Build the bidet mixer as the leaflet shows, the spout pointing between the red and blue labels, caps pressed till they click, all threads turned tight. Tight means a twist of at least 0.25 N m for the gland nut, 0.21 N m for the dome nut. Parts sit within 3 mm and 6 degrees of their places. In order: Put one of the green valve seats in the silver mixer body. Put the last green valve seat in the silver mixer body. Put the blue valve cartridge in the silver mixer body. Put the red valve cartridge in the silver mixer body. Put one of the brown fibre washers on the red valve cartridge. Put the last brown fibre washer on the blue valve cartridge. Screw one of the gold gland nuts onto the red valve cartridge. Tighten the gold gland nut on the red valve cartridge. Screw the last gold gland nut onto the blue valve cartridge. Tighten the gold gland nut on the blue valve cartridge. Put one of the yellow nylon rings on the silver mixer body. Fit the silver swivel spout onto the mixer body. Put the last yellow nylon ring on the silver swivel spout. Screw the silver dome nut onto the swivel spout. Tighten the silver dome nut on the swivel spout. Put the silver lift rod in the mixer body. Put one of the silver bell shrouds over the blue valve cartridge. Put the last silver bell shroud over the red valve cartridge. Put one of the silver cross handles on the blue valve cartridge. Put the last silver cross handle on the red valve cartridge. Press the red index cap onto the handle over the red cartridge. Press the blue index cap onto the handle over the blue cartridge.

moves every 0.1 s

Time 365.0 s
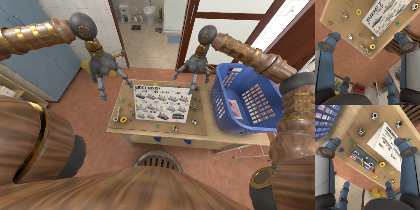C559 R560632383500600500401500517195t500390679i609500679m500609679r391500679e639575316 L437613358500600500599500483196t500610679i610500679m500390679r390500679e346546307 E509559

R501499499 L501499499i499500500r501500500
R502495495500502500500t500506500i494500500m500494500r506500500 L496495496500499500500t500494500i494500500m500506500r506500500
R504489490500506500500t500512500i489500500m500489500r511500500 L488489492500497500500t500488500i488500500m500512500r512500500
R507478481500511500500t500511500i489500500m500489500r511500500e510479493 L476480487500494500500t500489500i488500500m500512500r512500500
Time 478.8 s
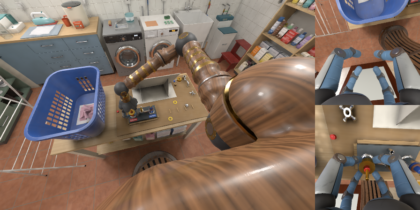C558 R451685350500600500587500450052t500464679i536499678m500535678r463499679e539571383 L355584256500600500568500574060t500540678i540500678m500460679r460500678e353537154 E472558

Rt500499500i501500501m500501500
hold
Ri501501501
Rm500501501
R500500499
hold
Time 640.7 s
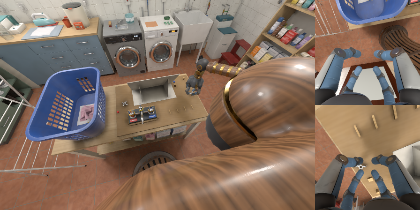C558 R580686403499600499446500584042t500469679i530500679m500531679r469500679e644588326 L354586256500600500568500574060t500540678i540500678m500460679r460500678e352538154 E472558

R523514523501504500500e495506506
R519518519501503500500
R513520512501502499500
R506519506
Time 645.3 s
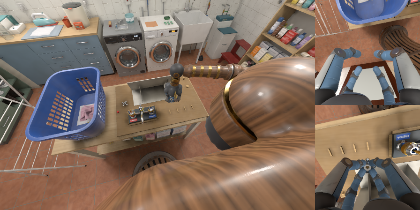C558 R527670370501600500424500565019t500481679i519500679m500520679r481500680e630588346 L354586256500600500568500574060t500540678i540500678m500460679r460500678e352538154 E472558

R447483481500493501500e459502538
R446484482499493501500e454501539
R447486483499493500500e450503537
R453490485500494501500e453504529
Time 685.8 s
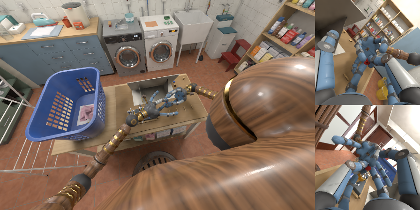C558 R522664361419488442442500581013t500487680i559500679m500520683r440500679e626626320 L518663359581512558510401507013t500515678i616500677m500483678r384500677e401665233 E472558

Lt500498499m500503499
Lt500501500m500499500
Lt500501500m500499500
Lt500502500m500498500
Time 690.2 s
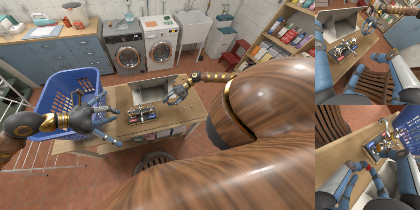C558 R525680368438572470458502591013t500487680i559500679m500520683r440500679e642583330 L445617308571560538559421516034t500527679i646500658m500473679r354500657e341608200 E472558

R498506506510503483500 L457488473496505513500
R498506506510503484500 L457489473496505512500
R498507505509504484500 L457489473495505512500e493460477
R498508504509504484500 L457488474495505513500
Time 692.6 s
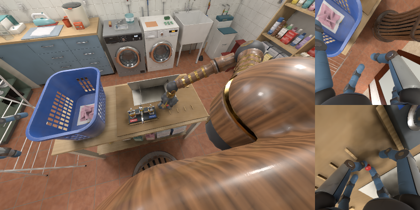C558 R525705377497600509469490595014t500486679i559500679m500520683r440500679e610572366 L369600263514599505599485506034t500527679i646500658m500473679r354500657e346556159 E472558

Rt500506497 L502500500
Rt500507497
L501499499
hold
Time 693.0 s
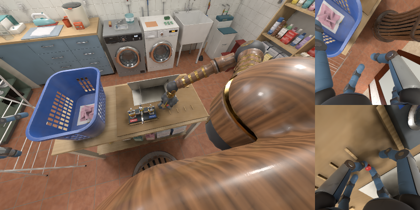C558 R525705377497600509469490595013t500487679i559500679m500520683r440500679e610572366 L369600263514599505599485506034t500527679i646500658m500473679r354500657e346556159 E472558

Rt500501500m500496499
Rt500499500m500499500
Rm500501500
Ri499500500m500500499r501500500
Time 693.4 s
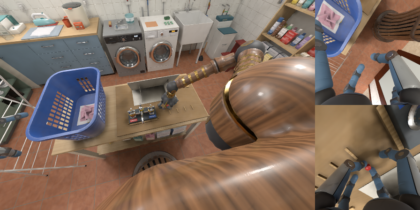C558 R525705377497600509469490595015t500485680i559500679m500520683r440500679e610572366 L369600263514599505599485506034t500527679i646500658m500473679r354500657e346556159 E472558

Ri497500500r503500500
Ri496500500r504500500
R501499500500500499500i495500500m500499500r505500500
R500499500498500499500i495500500r505500500
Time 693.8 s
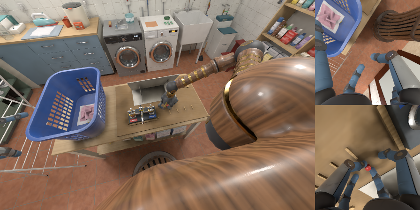C558 R525705377498600509469491595016t500485679i555500679m500521683r445500679e610571366 L369600263514599505599485506034t500527679i646500658m500473679r354500657e346556159 E472558

R500499501497500499500i495500500r505500500
R500499502496500499500i495500500r505500500e498503501
R500499502496500499500t500501499i495500500m500498499r505500500e500508499
R500500501496500499500i495500500r505500500e500509499
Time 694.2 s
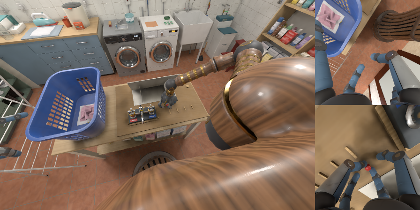C558 R525704378499600503469497595016t500485679i549500679m500521683r450500679e609572366 L369600263514599505599485506034t500527679i646500658m500473679r354500657e346556159 E472558

R500500500497500499500i495500500r505500500e500508499
R500501500498500499500i495500500r505500500
R501501500t500502500i495500500r505500500
Ri495500500r505500500
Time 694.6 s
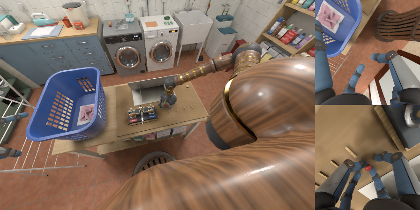C558 R525705378500600500469500595015t500485680i543500679m500520683r456500679e609574366 L369600263514599505599485506034t500527679i646500658m500473679r354500657e346556159 E472558

Ri496500500m501499500r505500500
Rt500502499i496500500r505500500
Ri495500500r504500500
Ri495500500r504500500
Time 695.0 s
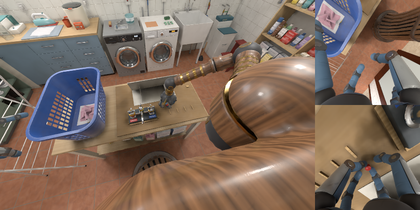C558 R525705378500600500469500595015t500486680i539500679m500520683r461500679e609574366 L369600263514599505599485506034t500527679i646500658m500473679r354500657e346556159 E472558

Ri495500500r505500500
Ri495500500r505500500
Rt500502498i495500500r505500500
R501500499i495500500r505500500
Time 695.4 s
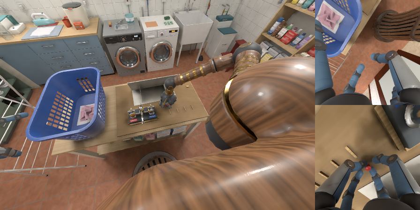C558 R525705378500600500469500595015t500486679i533500679m500520683r467500679e609574366 L369600263514599505599485506034t500527679i646500658m500473679r354500657e346556159 E472558

Ri495500500m501499500r504500500
Ri497500500r503500500
hold
Rt500508500i494500500m501492501r507500500
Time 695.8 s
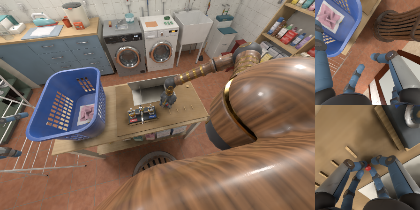C558 R525705378500600500469500595015t500486679i529500679m500520683r470500679e609574366 L369600263514599505599485506034t500527679i646500658m500473679r354500657e346556159 E472558

Rt500503500i499500500m501497500r501500500
Rt500496500i506500500m501504500r494500500
Rt500487499m501508496
Rt500479499i507500500m501513494
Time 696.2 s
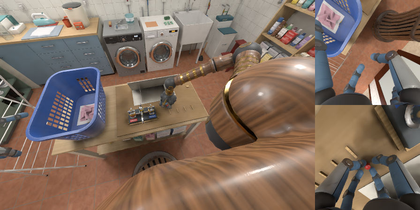C558 R525705378500600500469500595025t500478680i533500679m501523682r467500679e609574366 L369600263514599505599485506034t500527679i646500658m500473679r354500657e346556159 E472558

Rt500482498m500518494r497500500
Rt500491499m499512498
Rm499506501
hold
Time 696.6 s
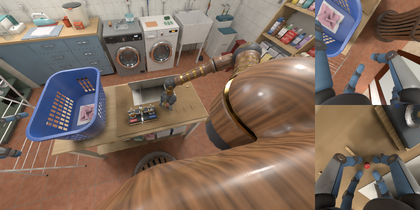C558 R525705378500600500469500595051t500465679i535500679m500536679r465500679e609574366 L369600263514599505599485506034t500527679i646500658m500473679r354500657e346556159 E472558

Rm500499500
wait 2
R501502499t500504500i496500500m500496500r505500500
R502504499t500505500i495500500m500496500r506500500
Rt500505500i495500500m500496500
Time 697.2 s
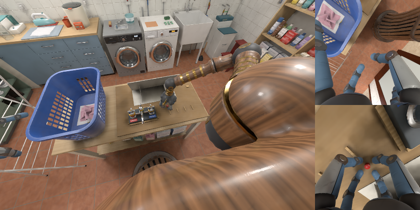C558 R525706378501600500469500595043t500469679i532500679m500532679r469500679e609575366 L369600263514599505599485506034t500527679i646500658m500473679r354500657e346556159 E472558

R501501499t500505500i495500500m500495500r506500500
Rt500505500i495500500m500495500r506500499
Rt500505500i494500500m500495500r506500499
Rt500505500i494500500m500495500r506500500
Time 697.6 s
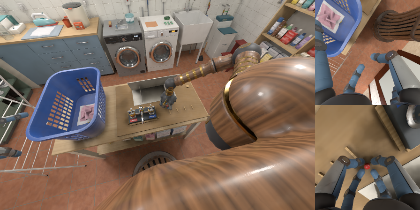C558 R525706378500600500469500595032t500475679i527500679m500527679r475500679e609575366 L369600263514599505599485506034t500527679i646500658m500473679r354500657e346556159 E472558

Rt500505500i494500500m500495500r505500500
Rt500505500i494500500m500495500r505500500
Rt500505500i494500500m500495500r506500500
Rt500505500i494500499m500495500r505500500
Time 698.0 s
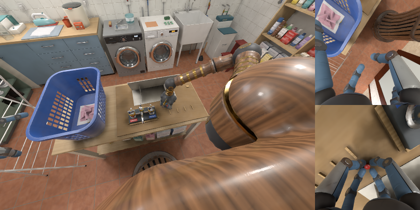C558 R525705378500600500469500595021t500481679i522500680m500521679r481500679e609575366 L369600263514599505599485506034t500527679i646500658m500473679r354500657e346556159 E472558

Rt500505500i493500499m500495500r506500500
Rt500505500i494500500m500495500r506500500
Rt500501499i498500499m500498499r502500499
Rt500508495i488500493m500488493r512500493
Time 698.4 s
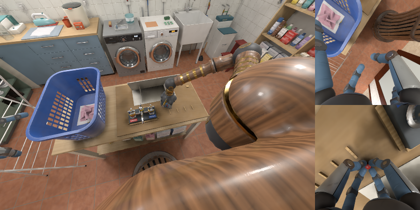C558 R525705378500600500469500595016t500483679i519500680m500519680r483500680e609574366 L369600263514599505599485506034t500527679i646500658m500473679r354500657e346556159 E472558

Rt500515490i478500485m500478486r522500485
Rt500520487i471500480m500472481r529500480
Rt500519488i472500481r528500481
R501498499t500518489i473500482
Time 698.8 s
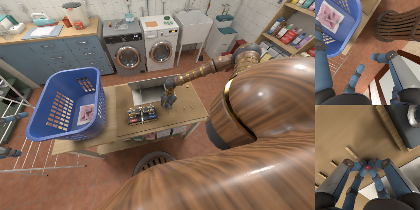C558 R525706378501600500469500595012t500485678i517500678m500517678r485500678e609575366 L369600263514599505599485506034t500527679i646500658m500473679r354500657e346556159 E472558

R500495499
R500487499
R500477499
R496462498e500473502
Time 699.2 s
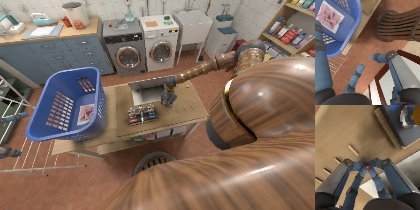C558 R525698377500600500469500595012t500485678i517500678m500517678r485500678e610571365 L369600263514599505599485506034t500527679i646500658m500473679r354500657e346556159 E472558

R489450495500498500500e497465504
R479447491500493500500e489464507 Le499499502
R469451487499489500500e479467512
R459458484499486500500e467475517
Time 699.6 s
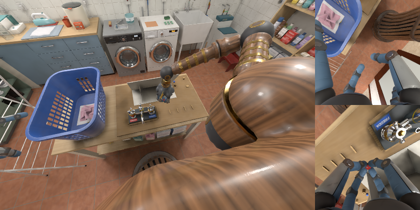C558 R516677374500600501460500592012t500485678i517500678m500517678r485500678e606555369 L369600263514599505599485506034t500527679i646500658m500473679r354500657e346555159 E472558

R451467481499485500500e459486520
R446479479500485500500e450495522
R444486478500485500500e445502521
R444488477500485500500e443503519
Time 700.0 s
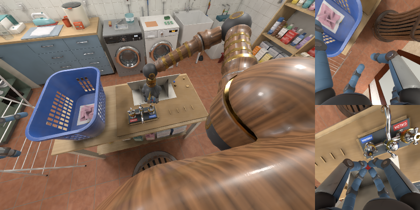C558 R493666366501600501440500580012t500485678i517500678m500517678r485500678e585551378 L369600263514599505599485506034t500527679i646500658m500473679r354500657e346555159 E472558

R444490477499486501500e440504515
R444492478500486501500e440504512
R445494478500486501500e440508508
R451497481500487501500e448507505
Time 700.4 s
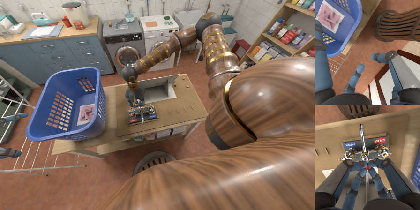C558 R464663355501600500422500563012t500485678i517500678m500517678r485500678e559553383 L369601263514599505599485506034t500527679i646500658m500473679r354500657e347556159 E472558

R460501483500489500500e455509502
R470505487500492501500e466511500
R479508491500495501500e474510499
R488510495
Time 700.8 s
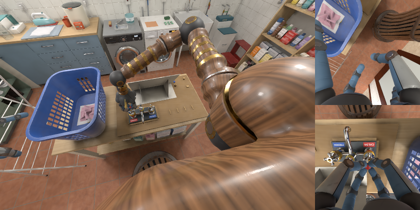C558 R451666350501600500416501554012t500485678i517500678m500517678r485500678e543556384 L370600263514599505599485506034t500527679i646500658m500473679r354500657e347556159 E472558

R495512497500499501500
R499511499
R501508499
R501504499
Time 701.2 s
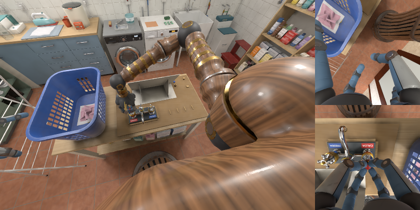C558 R450671349500600500415500553012t500485678i517500678m500517678r485500678e540560384 L370601263514599505599485506034t500527679i646500658m500473679r354500657e347556159 E472558

Ri473501482m499474483
hold
hold
hold
R502499500
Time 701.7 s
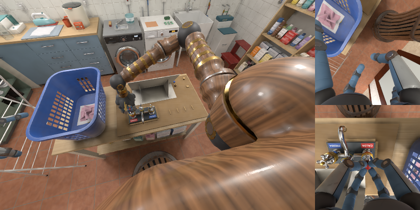C558 R450671349500600500415500553012t500485678i517500678m500517678r485500678e540561384 L369601263514599505599485506034t500527679i646500658m500473679r354500657e347556159 E472558

R502499501
hold
R502499500
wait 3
R502501500
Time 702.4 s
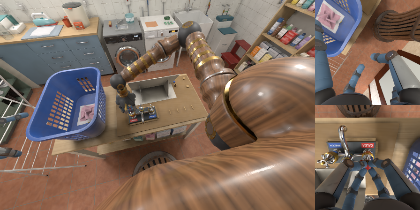C558 R450671350500600500415500553012t500485678i517500678m500517678r485500678e541560384 L369601263514599505599485506034t500527679i646500658m500473679r354500657e347556159 E472558

R502502500
R502503500
R502504499
R502505499
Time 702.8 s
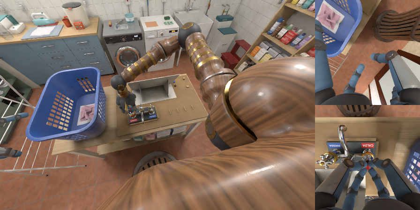C558 R451672350500600500415500553012t500485678i517500678m500517678r485500678e541562384 L369601263514599505599485506034t500527679i646500658m500473679r354500657e347556159 E472558

R502505499
R501504500
R501504500
R502504499
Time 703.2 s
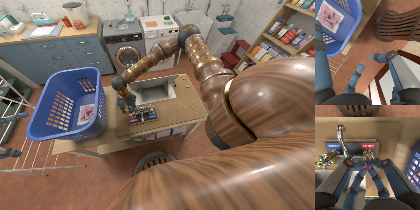C558 R451675350500600500415500553012t500485678i517500678m500517678r485500678e540563384 L369601263514599505599485506034t500527679i646500658m500473679r354500657e347556159 E472558

R502504499e497500500
R501506500
R501508500
hold
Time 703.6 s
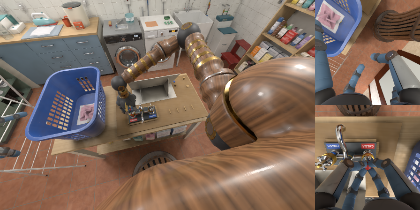C558 R450674350500600500415500553012t500485678i517500678m500517678r485500678e540562384 L369599263514599505599485506034t500527679i646500658m500473679r354500657e346555159 E472558

hold
Rt500514492i479500488m500479488r521500487
R501505500t500505497i493500496m500493496r508500496
Rt500499500i501500500m500501500r499500500
Rt500499500m500501500r499500500
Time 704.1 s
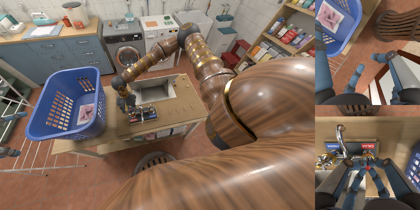C558 R450674350500600500415500553014t500484678i518499678m500517678r484499678e540562384 L369599263514599505599485506034t500527679i646500658m500473679r354500657e346555160 E472558

R502504499t500499500i501500500m500502500r498500500
R502499499t500498500i502500500m500502500r498500500
R501486499t500496500i504500500m500504500r496500500
R503474501
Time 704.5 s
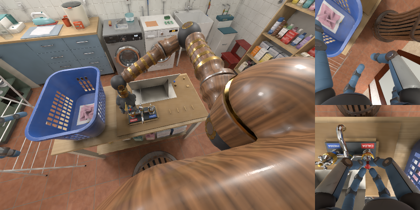C558 R451671350500600500415500553021t500480678i521499678m500521678r481499678e540561383 L370599263514599505599485506034t500527679i646500658m500473679r354500657e347555159 E472558

R512463510500497500500t500497500m500502500r496500500e515473500
R521456520500494500500t500498500
R529457529500491500500m500501500r498501500
R535462536500489500500m500501501e545474495
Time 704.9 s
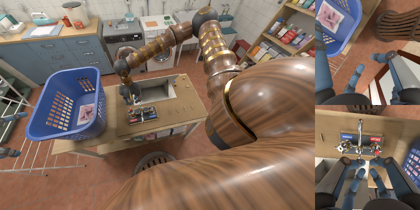C558 R460653360500600501410499544025t500478678i523499678m500522678r478500678e553548383 L370600263514599505599485506034t500527679i646500658m500473679r354500657e347555159 E472558

R538466540499489500500t500499501e547475492
R538469540499489500500
R538470541500489499500t500499500r499500500
R539472541500489499500i500501501e540485488
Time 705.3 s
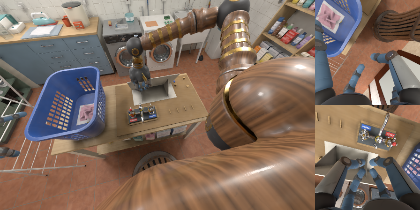C558 R475640376500600500404500529027t500477679i523499678m500523679r478500678e575538379 L369599263514599505599485506034t500527679i646500658m500473679r354500657e346555159 E472558

R540476542500489500500e538488487
R541480543501489500500e535493487
R543485544501489499500e531499488
R544490545500489499500e528502489
